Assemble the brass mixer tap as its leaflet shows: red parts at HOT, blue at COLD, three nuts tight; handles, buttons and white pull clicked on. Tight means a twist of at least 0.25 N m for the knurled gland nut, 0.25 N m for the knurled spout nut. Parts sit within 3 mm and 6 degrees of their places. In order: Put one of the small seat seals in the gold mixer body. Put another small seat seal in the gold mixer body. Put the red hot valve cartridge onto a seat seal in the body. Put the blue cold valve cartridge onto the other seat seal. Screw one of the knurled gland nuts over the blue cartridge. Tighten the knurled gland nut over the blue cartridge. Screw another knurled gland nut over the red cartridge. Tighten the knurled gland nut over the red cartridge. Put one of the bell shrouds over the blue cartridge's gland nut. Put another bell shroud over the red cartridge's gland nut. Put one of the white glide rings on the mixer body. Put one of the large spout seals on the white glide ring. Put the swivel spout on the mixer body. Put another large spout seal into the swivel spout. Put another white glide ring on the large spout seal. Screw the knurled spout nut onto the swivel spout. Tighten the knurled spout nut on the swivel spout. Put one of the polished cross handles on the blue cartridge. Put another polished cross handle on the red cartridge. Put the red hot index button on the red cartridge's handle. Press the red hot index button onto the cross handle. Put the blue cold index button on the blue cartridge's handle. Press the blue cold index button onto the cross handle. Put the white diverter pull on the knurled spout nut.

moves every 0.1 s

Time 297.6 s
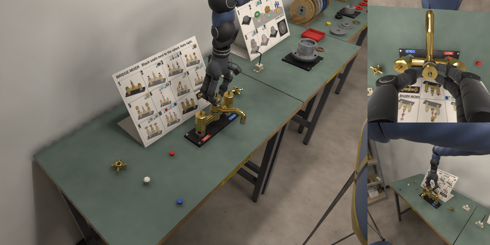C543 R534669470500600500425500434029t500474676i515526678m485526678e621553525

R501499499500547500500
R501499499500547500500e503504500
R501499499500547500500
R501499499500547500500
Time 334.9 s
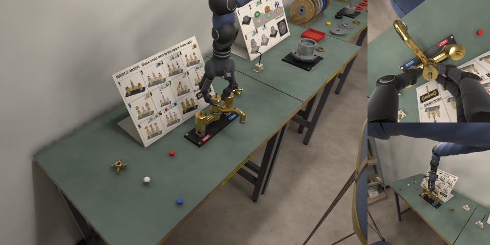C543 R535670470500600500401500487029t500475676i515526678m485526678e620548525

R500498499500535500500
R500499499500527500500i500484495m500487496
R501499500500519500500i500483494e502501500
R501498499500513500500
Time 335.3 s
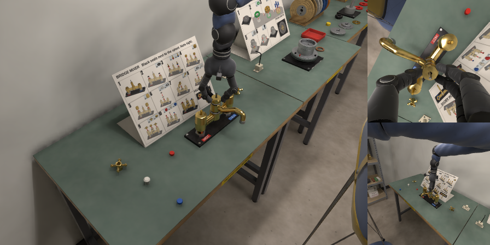C543 R535670470500600500402500522028t500475676i515526678m485525678e620549525

R501498499501509500500t500518493m500489497
R501499500501505500500
hold
R501498500
hold
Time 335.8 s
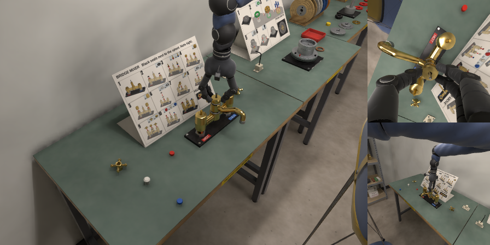C543 R534670470500600500404500527028t500475676i515525677m485526678e620549525

Rt500514495i500488496m500491497
Rt500505498i500496499m500497499
R501499500500500500500t500499500i500501500m500501500
R501499500500496500500t500498500i500502500m500502500
R501499499500489500500t500497500i500503500m500503500
R500499499500476500500t500496500i500503500m500504500
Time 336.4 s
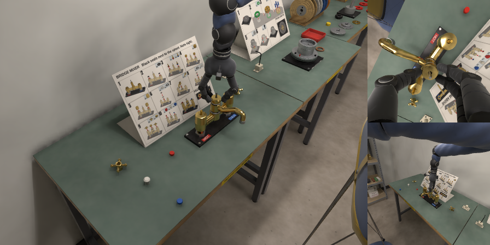C543 R535670470500600500402500519034t500472676i515529678m485528678e620549525

R500498499501465500500e499496500
R500498499501458500500
R500498499500455500500e500495500
R500499499500454500500t500499500
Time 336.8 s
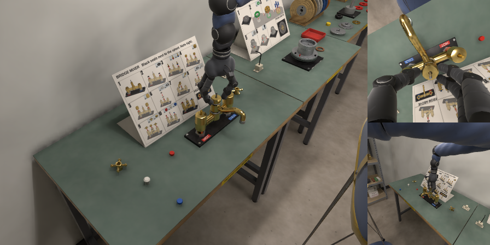C543 R535670470500600500409500459039t500469676i515531678m485531678e620547525

R499498499501454500500m500501500
R499498499501454500500
R500499498500454500500t500499500e498494500
R500499498500454500500i500501500
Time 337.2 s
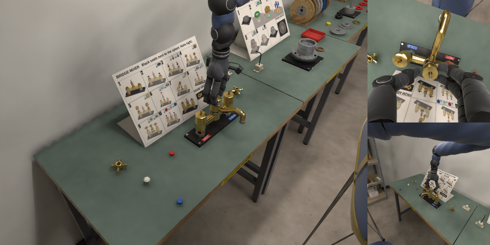C543 R534670470500600500457500410041t500468676i515531678m485531678e618545525

R499498499500455500500
R499498499500459500500e499495500
R500498499501465501500
R500498498501479501500
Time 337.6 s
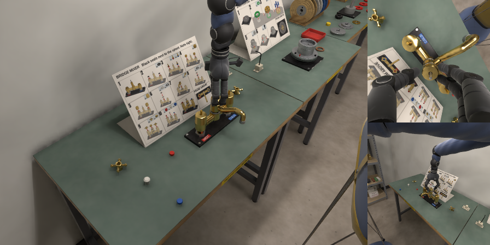C543 R534670471500600500518500402042t500467676i515532678m485532678e617542525

R501499498500493500500
hold
hold
Rt500503500i500496500m500496500
Rt500504500i500495500m500495500
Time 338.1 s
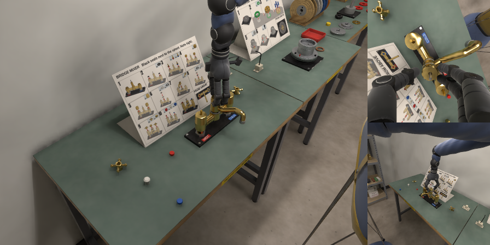C543 R534670470500600500524500403041t500468676i515531678m485531678e617542525

Rm500495500
R500498499500501500500t500504500i500495500m500495500
R500498499500503500500t500504500i500495500m500499500
R500499499500506500500i500501500m500501500
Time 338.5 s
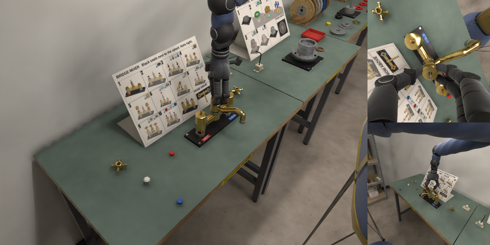C543 R534670470500600500522500402032t500472676i515527678m485527678e617542525

R501499499500516500500t500503499i500497499m500496499
R501499499500527500500t500511496i500490496m500488496
R501499499500537500500t500520492i500482494m500481494e503504501
R501498499500544500500t500522491i500480494m500479493
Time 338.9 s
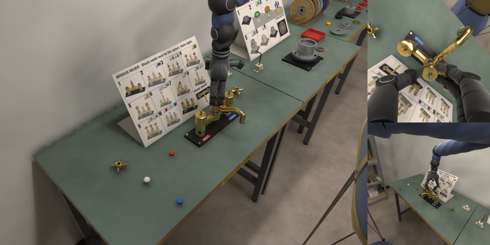C543 R534671470500600500484500401029t500475675i515526677m485527678e618544525

R501498499500546500500
R500498499500547500500i500483494e502505500
R499498500501547500500i500485495m500478493
R497498501501547500500t500519493i500489496
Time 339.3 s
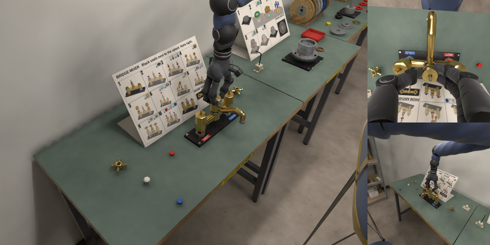C543 R535671469500600500425500434027t500476675i515521677m485529678e619546525

R496498503500548500500i500488496m500479494
R498498504500547500500e505502501
R499498503500542500500t500518493i500488496m500481494e502500500
R499498503501536500500t500517493i500489496
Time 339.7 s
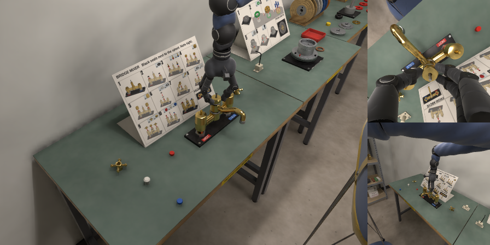C543 R535670469500600500401500487028t500475676i515523677m485527678e620548525

R501499501501527500500t500518493m500485495
R501499501501519500500
R501498501500513500500t500519493i500484495
R501498500500509500500
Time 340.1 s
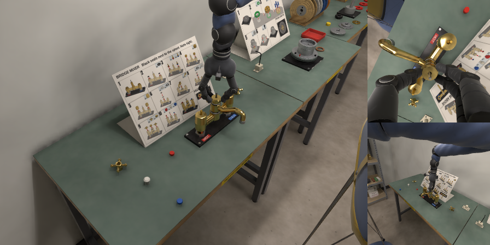C543 R534670470500600500403500524028t500474676i515525678m485525678e620549525

hold
Ri500482494
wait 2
Rt500510497i500491498m500494499
R501498499500500500500t500499500i500499500m500499500
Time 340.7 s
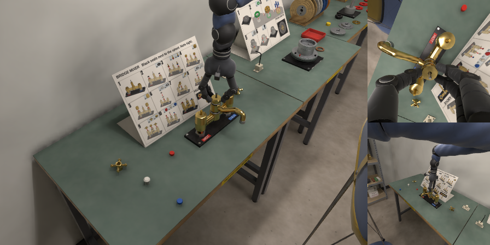C543 R534670470500600500404500527028t500474676i515525678m485525678e620549525

R501499499500496500500t500498500i500501500m500501500
R501499500501489500500t500497500i500503500m500503500
R501499499501476500500t500497500i500503500m500504500e497496499
R501499499500464500500i500503500m500504500
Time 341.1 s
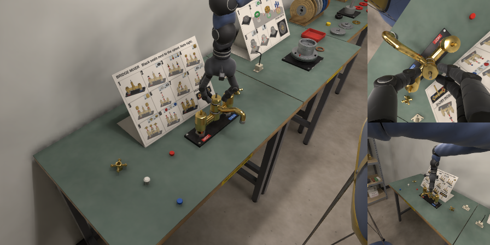C543 R535670470500600500400500501036t500470676i515530678m485528678e620548525

R500498499500458500500
R500498499501455500500i500501499e499495500
R499498499501454500500
R499498498500454500500t500499500m500501500
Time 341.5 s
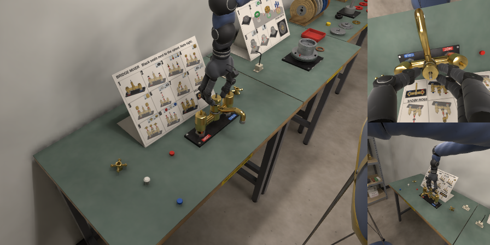C543 R534670470500600500422500437039t500469676i515531678m485530678e619546525

R499498499500454500500e499495500
R500499499501454500500t500498500m500501500
R500499499501454500500
R499498498500454500500e499496500
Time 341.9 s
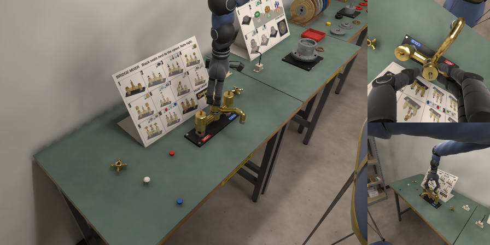C543 R534670471500600500482500402041t500467676i515531678m485531678e618544525

R499498498500458500500
R500499499500465500500
R500499499500479500500
hold
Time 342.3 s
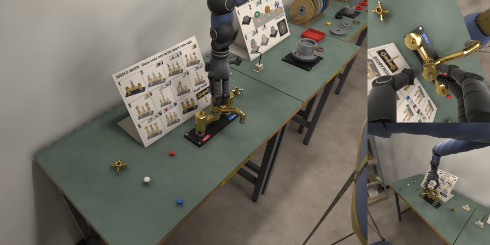C543 R534670470500600500524500403041t500467676i515531678m485531678e617543525

hold
hold
Rt500504500i500496500m500495500
hold
hold
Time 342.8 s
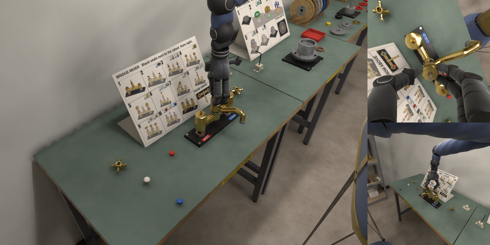C543 R533670470500600500524500403036t500470676i515529678m485528678e617543525

Rt500504500i500496500m500499500
R501499499500502500500t500504501i500501501m500501500
R501499499500506500500
R501498499501517500500t500503499i500497499m500496499
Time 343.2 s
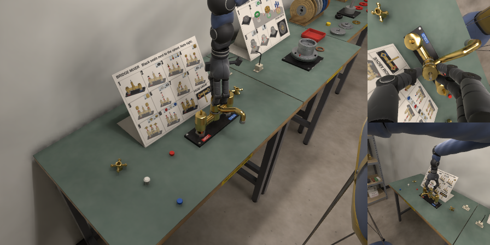C543 R534670470500600500520500402033t500473677i515529678m485529678e617543525

R501498498501528500500t500511496i500489497m500488497
R501499498500537500500t500518492i500483495m500482495
R501499499500543500500t500515494i500487496m500485496
R502498499500546500500t500517494i500486496m500485496e504501501
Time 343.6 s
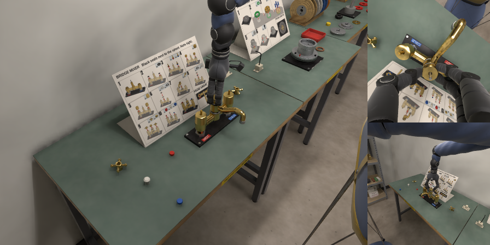C543 R534670470500600500476500403028t500475676i515526678m485526678e618546525

R501498499500546500500t500518493i500486496m500483495
R500498499500547500500t500520492i500485495m500480493e504502501
R499498500500547500500t500519493i500488496m500479493
R499499500500547500500t500518493m500480493
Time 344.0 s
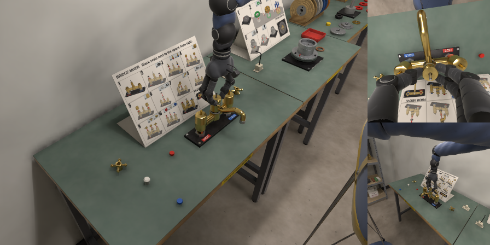C543 R535670470500600500415500448029t500475676i515525677m485527678e619547525

R500498499500547500500m500481494e503506500
R500498500501542500500
R501499499500535500500
R501499499500526500500e502502500
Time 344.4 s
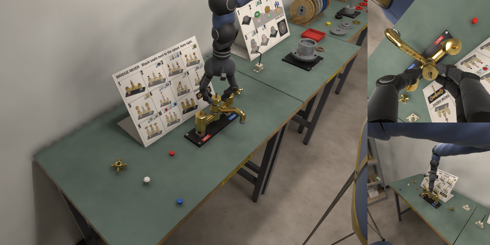C543 R535670470500600500400500506029t500474676i515527678m485525678e620549525

R501499499500518500500t500520493i500484496m500484495
R500498498500512500500
R500498498500509500500
hold
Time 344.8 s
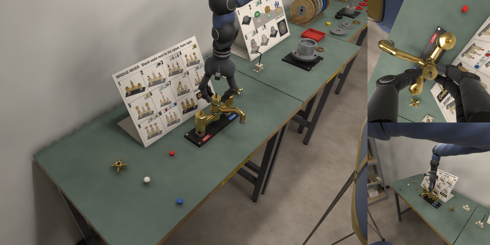C543 R534670470500600500404500526028t500474676i515525678m485524678e620549525

Rt500519493i500486495m500486495
Rt500518494i500487496m500487496
Rt500517494i500488496
Rt500513496i500491497m500490497
Rt500504499i500497499m500497499
Rt500499500i500501500m500501500
R501499499t500498500i500502500m500502500
Rt500497500i500503500m500503500
Rt500496500i500504500m500504500
Rt500492500i500508500m500509500
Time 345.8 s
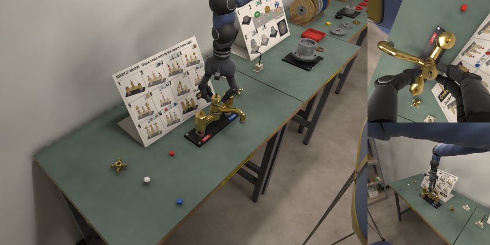C543 R535670470500600500404500527036t500470676i515530678m485528678e620549525

Rm500507500
Rt500495500i500504500m500505500
hold
R500496498
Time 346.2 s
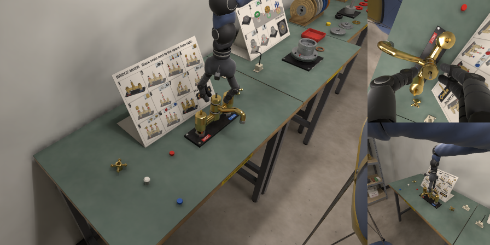C543 R535670470500600500404500528049t500464676i515536678m485535678e620549525

R500487498
R500477499e502483501
R500473503500499500500
R500475509500496500500e507478500
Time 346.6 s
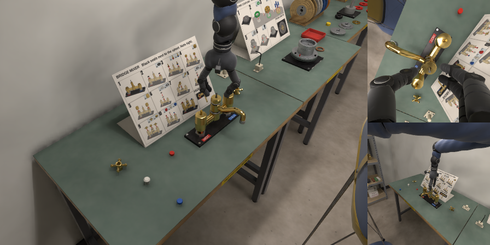C543 R534663471499600500404500527049t500463676i515536678m485535678e621543526

R501485522500490500500e511484500
R501494535501484500500
R506503544500477500500
R512511547500472500500
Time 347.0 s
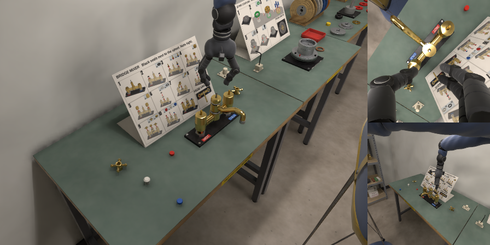C543 R535660485500600500400500503049t500463676i515536678m485535678e629539526

R517515547501468500500e527503502
R520518544502466500500
R524520539501465501500
R528523536501465500500
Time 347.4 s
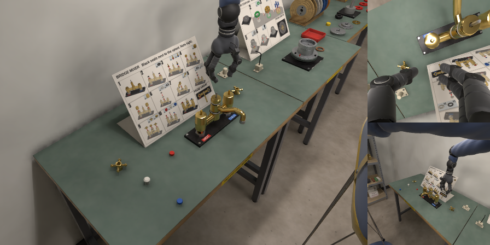C543 R542667503500600499408500460049t500463676i515536678m485535678e642541527

R531524533501467500500
R532526530501469501500
R533529525501474501500
R531530520501479500500
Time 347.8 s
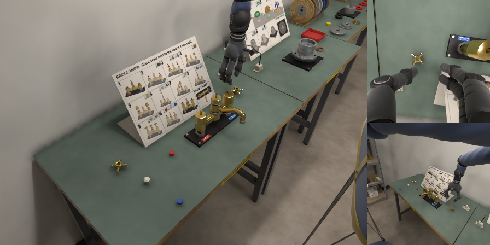C543 R557681519500600499441499419049t500463676i515536678m485535678e654545527

R522527511501488500500
R512521504
R505511500
hold
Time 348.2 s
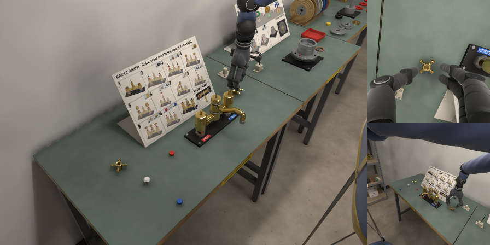C543 R563691522500600499450500414049t500463676i515536678m485535678e657549527

R501498499
hold
R501500499
R500510498501499500500
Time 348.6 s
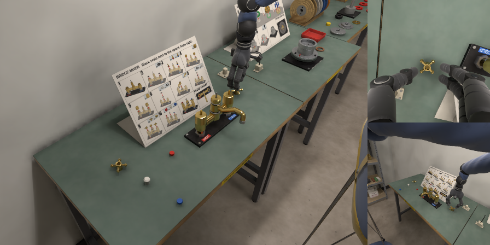C543 R564691523500600500450500414049t500463676i515536678m485535678e657549527

R500520498
R500522498
R500519498
R501510499500500501500e496504500
